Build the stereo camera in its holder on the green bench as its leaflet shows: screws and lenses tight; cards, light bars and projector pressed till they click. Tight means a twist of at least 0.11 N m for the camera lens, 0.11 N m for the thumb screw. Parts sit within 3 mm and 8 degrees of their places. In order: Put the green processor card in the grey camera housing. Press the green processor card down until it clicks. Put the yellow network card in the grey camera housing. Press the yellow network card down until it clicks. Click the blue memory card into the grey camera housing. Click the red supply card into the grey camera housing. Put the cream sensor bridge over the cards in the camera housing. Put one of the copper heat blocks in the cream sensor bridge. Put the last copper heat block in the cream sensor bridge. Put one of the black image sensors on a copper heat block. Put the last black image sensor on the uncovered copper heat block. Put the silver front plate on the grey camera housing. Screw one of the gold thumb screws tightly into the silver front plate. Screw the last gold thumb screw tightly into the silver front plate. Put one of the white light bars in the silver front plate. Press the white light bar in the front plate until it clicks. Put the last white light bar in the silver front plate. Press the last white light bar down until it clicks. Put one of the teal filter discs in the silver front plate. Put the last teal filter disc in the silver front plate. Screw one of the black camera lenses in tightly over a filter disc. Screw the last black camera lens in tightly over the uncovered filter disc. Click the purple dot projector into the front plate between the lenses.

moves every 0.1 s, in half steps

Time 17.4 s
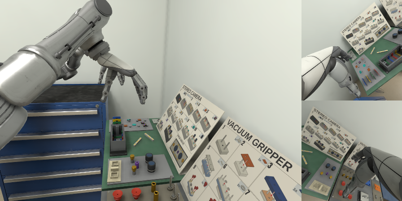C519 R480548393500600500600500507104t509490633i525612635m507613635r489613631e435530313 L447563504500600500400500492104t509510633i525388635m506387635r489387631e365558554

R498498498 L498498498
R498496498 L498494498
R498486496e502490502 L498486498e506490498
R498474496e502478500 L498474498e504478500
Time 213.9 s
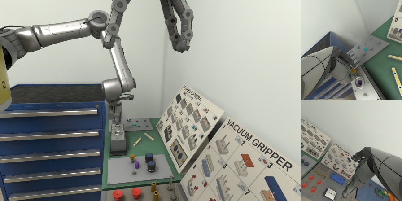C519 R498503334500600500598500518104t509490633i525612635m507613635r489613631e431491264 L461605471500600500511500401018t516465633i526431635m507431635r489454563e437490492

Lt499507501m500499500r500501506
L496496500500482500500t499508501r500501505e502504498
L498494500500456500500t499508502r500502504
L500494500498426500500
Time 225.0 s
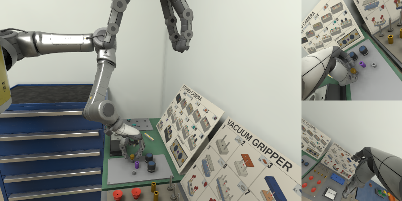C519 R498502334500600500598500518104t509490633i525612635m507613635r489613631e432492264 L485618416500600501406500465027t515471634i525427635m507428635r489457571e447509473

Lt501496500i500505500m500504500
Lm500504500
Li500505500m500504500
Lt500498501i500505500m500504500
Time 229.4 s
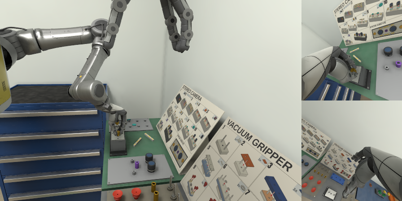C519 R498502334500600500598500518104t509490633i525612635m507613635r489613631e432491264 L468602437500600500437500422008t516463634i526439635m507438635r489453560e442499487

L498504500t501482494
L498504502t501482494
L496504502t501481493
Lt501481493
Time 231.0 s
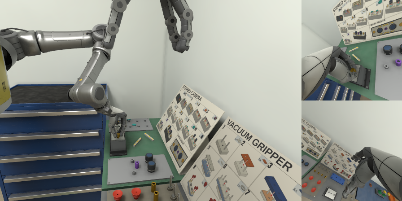C519 R498503334500600500598500518104t509490633i525612635m507613635r489613631e432491264 L468605436500600500437500422008t516463634i526439635m507438635r489453560e442505489

Lt501481493
Lt501481493
Lt501481493
L498500502500504500500t501478492i497511496m499510496
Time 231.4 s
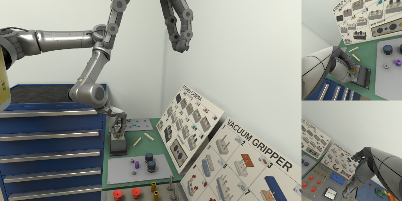C519 R497503334500600500598500518104t509490633i525612635m507613635r489613631e432491264 L468605437500600500437500422008t516463634i526440635m507438635r489453560e442505489

L498500502500526500500t502474490i497513495m499512495
L496500502500554500500t502473489m499512494
L496500502500582500500t502473489e472484551
L496500502500602500500t502473489i496513495
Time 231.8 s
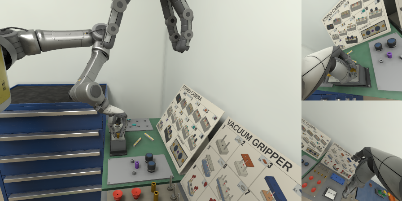C519 R498503334500600500598500518104t509490633i525612635m507613635r489613631e432491264 L468605436500600501419501442007t516463634i527440635m506439635r489453560e439503495

L496500502498612500500t502473489
L496500502498616500500t501473489e433500596
L496500504498616500500t501473489
L496500504498616500500t501473489
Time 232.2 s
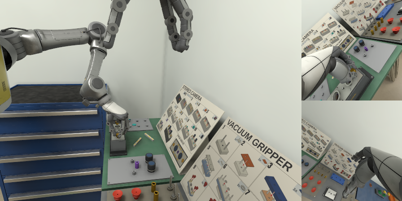C519 R497502334500600500598500518104t509490633i525612635m507613635r489613631e432491264 L467605436500600501404500529007t516463634i525440635m506439634r489453560e427501513

L498500502498616500500t501473489
L498500502498614500500t501473489
L498500502498614500500t501473489
L498500502500614500500t501473489e527502471
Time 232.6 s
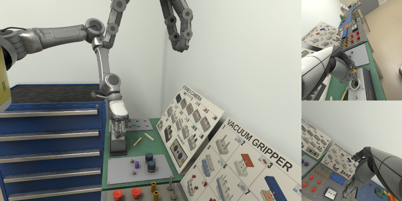C519 R497502334500600500598500518104t509490633i525612635m507613635r489613631e432491264 L467605437501600500457500591007t516463634i525440635m506439634r489453560e424497515

L498500504500616500500t501473489
L498500504502614502500t500473489
L498500502502614502500t500474489i497514494
L498500502502614502500t500474489
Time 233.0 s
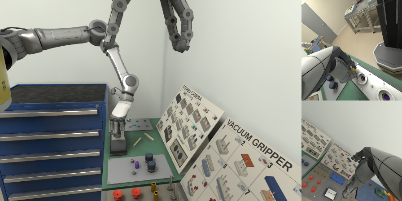C519 R498503334500600500598500518104t509490633i525612635m507613635r489613631e432491264 L467605437501600500539500592007t516463634i525440635m506439634r489453560e432500505

L498500502502614502500t500474489
L498500502502614500500t500474489
L498500500502616500500t500474489e543526412
L498500500502616500500t499474489
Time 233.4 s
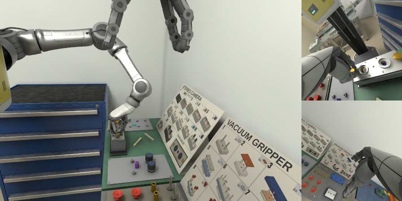C519 R498503334500600500598500518104t509490633i525612635m507613635r489613631e432491264 L467605437501600499595499533007t516463634i525440635m506439634r489453560e442503488

L498500500504614500500t499474489
L498500500504614500500t499474489
L498500500504614500500t499474489
L498500500502614500500t499474490e511470426
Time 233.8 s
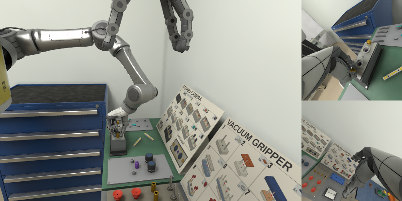C519 R498503334500600500598500518104t509490633i525612635m507613635r489613631e432491264 L468605437501600500588499452007t516463634i525440635m506439634r489453560e447501472

L496500500502614500500t499474490
L496500500502612500500t499474490
L496500500502594500500t499473489
L496500500502572500500t498473489
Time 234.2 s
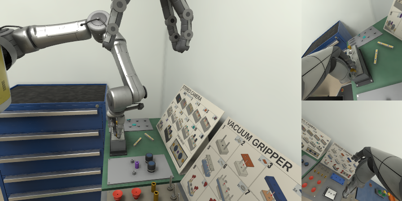C519 R497503334500600500598500518104t509490633i525612635m507613635r489613631e432491264 L468605437501600500529500404007t516463634i525440635m506439634r489453560e447492462

L496500502502540500500t498473489
Lt498473489
Lt498473489m501511495
Lt498473489
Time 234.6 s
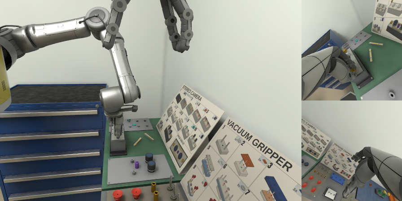C519 R498502334500600500598500518104t509490633i525612635m507613635r489613631e432491264 L468605437501600500512500401007t516463634i525440635m506439634r489453560e446490460

L496500502500502500500t498480493i498510496m500508497
Lt499493498i499504499m499503499
Lt500500499i500499500m499500500
Lt500501500
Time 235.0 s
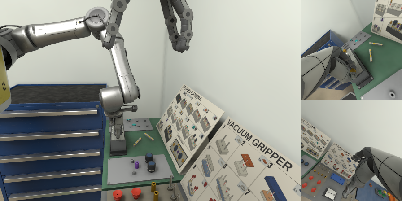C519 R498502334500600500598500518104t509490633i525612635m507613635r489613631e432491264 L468605437501600500511500401010t516465634i525439635m506438635r489453560e446490460

Li500499500m499499500
Li499499500
Lt500502500i499497500m500497500
Lt499504500i500492500m501493500r500501503
Lt499505500i500491500r500501505
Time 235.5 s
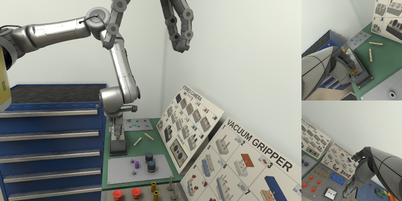C519 R498503334500600500598500518104t509490633i525612635m507613635r489613631e432491264 L468605437501600500511500401017t516468634i525434635m506435635r489453561e446490460

Lt500501500i501495500r500501506
L498498502500496500500i501498500r500501506
L498496502500474500500r500502505
L498494502500448500500r500502504
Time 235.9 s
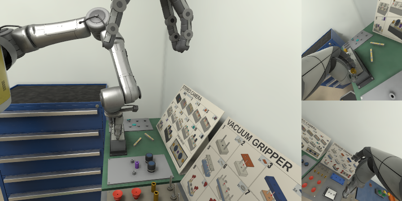C519 R497502334500600500598500518104t509490633i525612635m507613635r489613631e432491264 L468605437500600501515501401022t515469634i526431635m506431635r489455568e447491460

L498494502498418500500e505532522
L498496502498398500500
L500496502498390498500
L498496504498388500500i500501500
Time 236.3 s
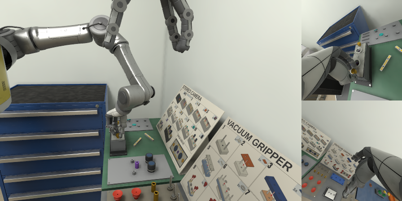C519 R498503334500600500598500518104t509490633i525612635m507613635r489613631e432491264 L468604437500600501570500429022t515469634i526430635m506431635r489457571e447498468

L496496504498386500500
L496498504498386500500e485528573
L496500504498386498500
L498500502498386498500
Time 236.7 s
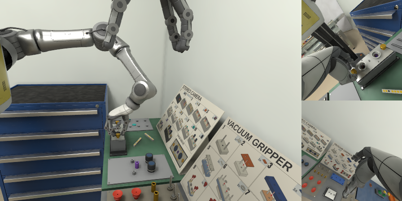C519 R498503334500600500598500518104t509490633i525612635m507613635r489613631e432491264 L468604437500600501600499504022t515469634i526431635m506431635r489457571e444503483

L496498502496386500500
L496498502496386498500
L496498502498386498500e447492590
L496498502498386498500
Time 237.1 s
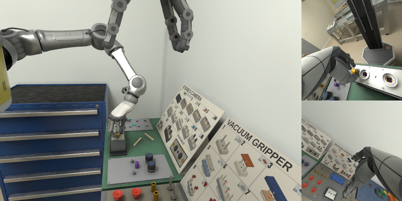C519 R498502334500600500598500518104t509490633i525612635m507613635r489613631e431491264 L467604437500600502556498583022t515469634i526431635m506431635r489457571e434503502

L496498502496386498500
L496498500496386496500
L496496500498386496500
L496496500498386498500
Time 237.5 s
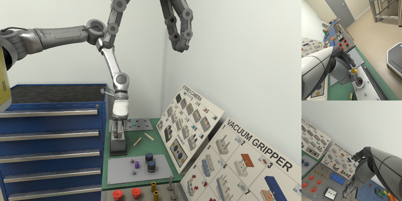C519 R497502334500600500598500518104t509490633i525612635m507613635r489613631e431491264 L467604437500600501475499597022t515469634i526431635m506430635r489457571e425497514

L498496498498386498500
L498498498498386496500e509494486
L498498500500386496500e512534498
L494500502502386498500e520566497
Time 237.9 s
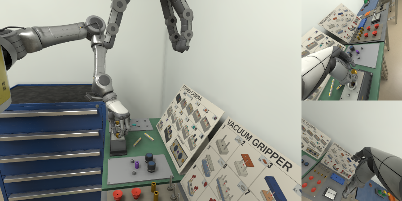C519 R498502334500600500598500518104t509490633i525612635m507613635r489613631e432491264 L468603436500600499411500546022t515469634i526431635m506430635r489457571e425496513

L492502504504386498500
L494502502504386498500e558546434
L496502498504388498500
L498502498504390498500e557532414
